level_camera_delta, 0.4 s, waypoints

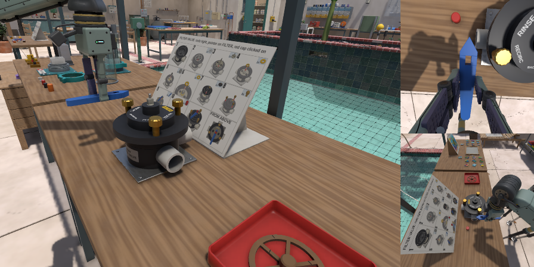R -241 180 571, -1 100 -1, 66 0 -75, 24. Camera 331, 1 45 89, 100 -3 0

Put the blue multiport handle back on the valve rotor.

R554444459500500500495
